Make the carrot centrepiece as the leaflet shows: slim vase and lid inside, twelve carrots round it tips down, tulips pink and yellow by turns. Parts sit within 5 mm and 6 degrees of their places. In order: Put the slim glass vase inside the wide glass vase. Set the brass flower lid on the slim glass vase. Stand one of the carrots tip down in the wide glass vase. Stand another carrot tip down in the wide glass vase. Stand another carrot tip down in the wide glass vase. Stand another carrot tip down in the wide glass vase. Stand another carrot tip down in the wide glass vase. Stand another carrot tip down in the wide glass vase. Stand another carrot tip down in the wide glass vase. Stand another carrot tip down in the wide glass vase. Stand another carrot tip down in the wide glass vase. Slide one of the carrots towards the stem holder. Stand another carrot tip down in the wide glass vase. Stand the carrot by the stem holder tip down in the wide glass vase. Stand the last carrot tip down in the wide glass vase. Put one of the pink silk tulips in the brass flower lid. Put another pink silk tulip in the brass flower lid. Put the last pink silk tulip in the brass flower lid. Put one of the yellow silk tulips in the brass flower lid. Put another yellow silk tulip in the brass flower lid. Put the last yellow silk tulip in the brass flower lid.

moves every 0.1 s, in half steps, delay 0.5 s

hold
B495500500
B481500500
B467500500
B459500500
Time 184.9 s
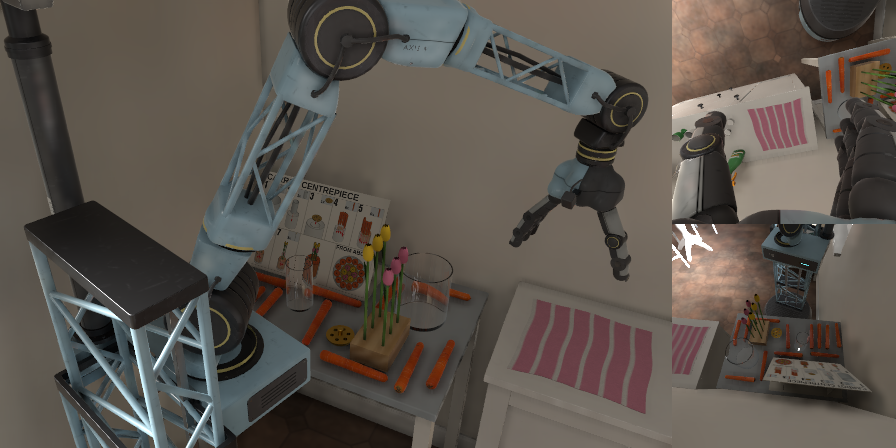C531 R607645471500600500427500568152t500408676i530590678m500590678r470590678e500543445

B463500500
B476500500
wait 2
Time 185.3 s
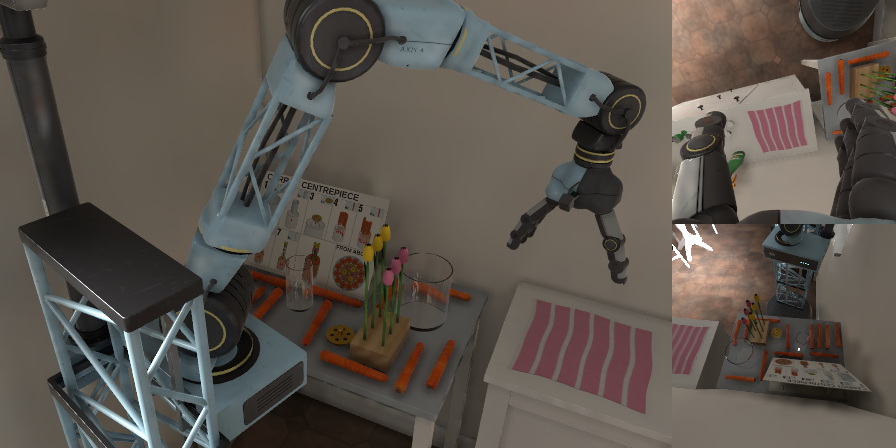C531 R604646468499600500427500568152t500408676i530590678m500590678r470590678e498543443

hold
hold
hold
hold
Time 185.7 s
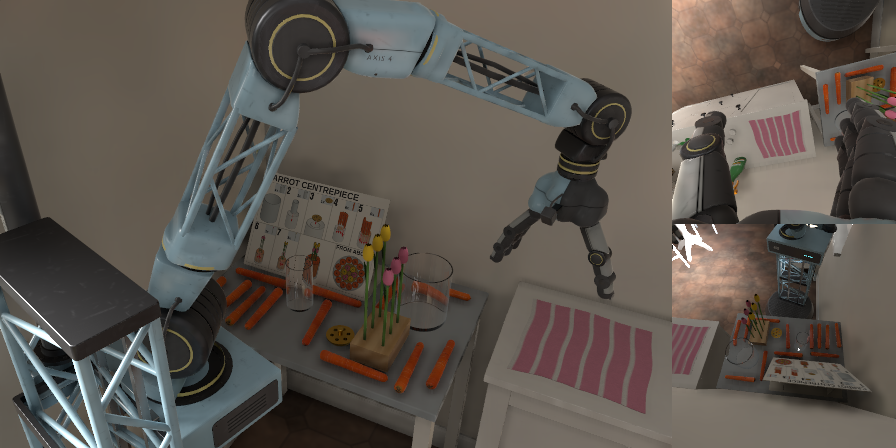C531 R595645458500600500427500568152t500408676i530590678m500590678r470590678e488543432

hold
Ri500506497r500506497
Ri500517492r500517492
Ri500522488r500522488
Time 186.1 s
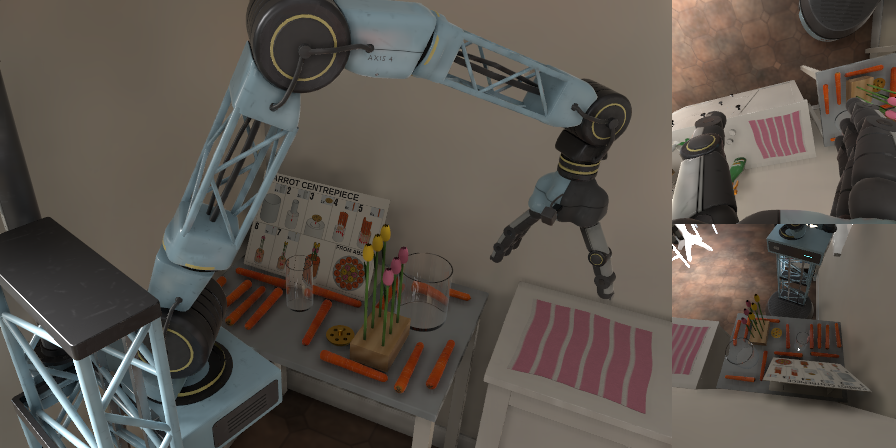C531 R595645458500600500427500568152t500408676i530590678m500590678r470590678e488543432

Ri500522487r500522487
Ri500518488r500518488
Ri500514489r500514489
hold
hold
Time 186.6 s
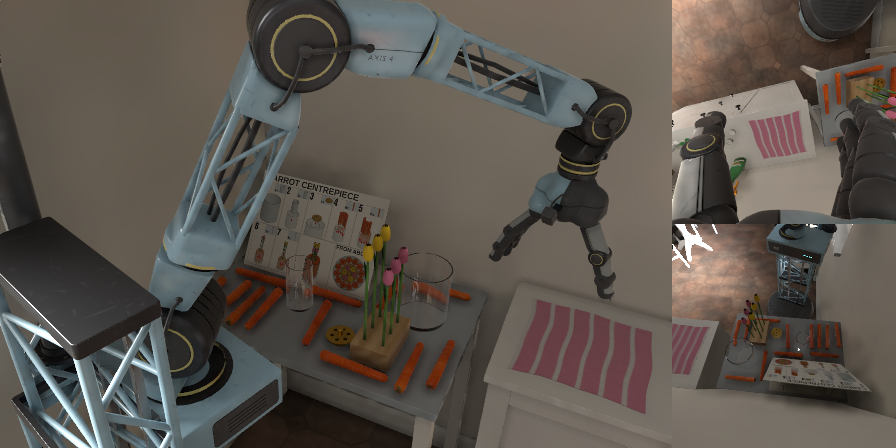C531 R595645458500600500427500568152t500408676i530601674m500590678r470601674e488543432

R485500517500496500500t500502500i500503497m500499500r500503497
R466500536500492500500t500505500m500495500
R442498563500484500500t500508500m500492500
R423498582500480500500t500510500m500490500
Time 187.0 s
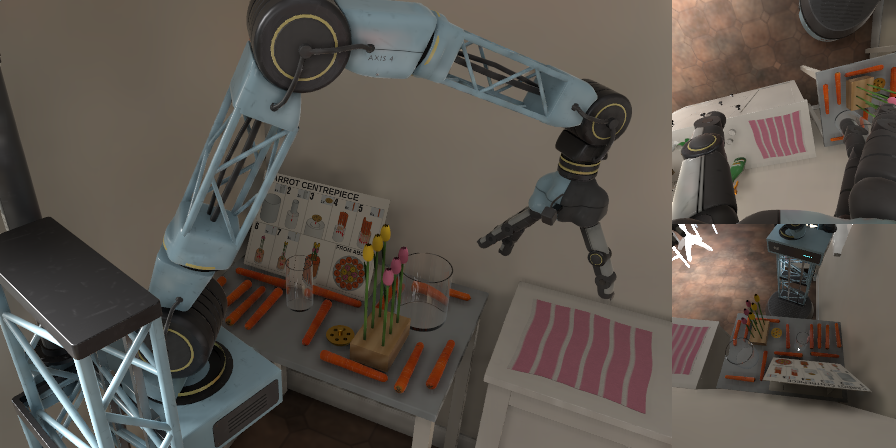C531 R595645458500600500427500568152t500407676i530622660m500590678r470622660e488543432

R413498594500478500500t500511500m500490500
R407498597500476500500t500509499m500490499
R408498599500474500500t500507499m500490499
R408500599500476502500t500506499m500490499
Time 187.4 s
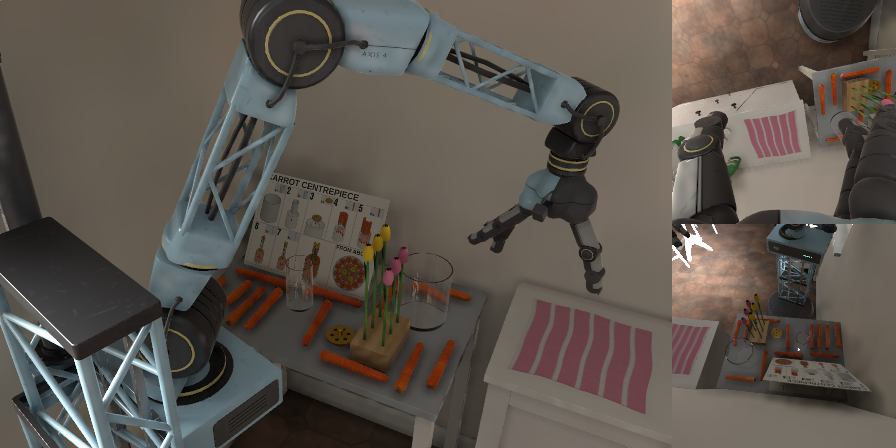C531 R591645463500600500424500565152t500411676i530621660m500587679r470621660e486542433

R408500599500476502500t500506500m500490500
R408500599502476502500t500507500m500489500
R407502597502476502500t500508500m500494500
R408506599500474502500t500509500m500494500
